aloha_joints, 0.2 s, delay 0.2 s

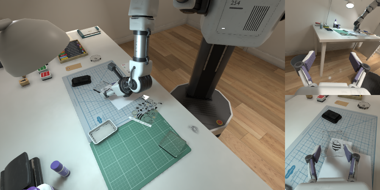R joints 117 23 94 -82 -66 -23, 486 -564 42, -27 -77 -58, -94 33 0, 69. L joints 100 36 62 71 -91 44, 636 367 90, 34 -94 -7, -93 -34 14, 96. Torso joints 554. Camera 934 -298 532, -66 -15 -73, -21 98 -1
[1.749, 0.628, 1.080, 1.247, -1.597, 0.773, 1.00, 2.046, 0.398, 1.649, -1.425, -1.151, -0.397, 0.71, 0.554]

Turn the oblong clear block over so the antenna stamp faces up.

[1.749, 0.628, 1.079, 1.247, -1.596, 0.773, 1.00, 2.054, 0.396, 1.649, -1.419, -1.167, -0.412, 0.64, 0.554]
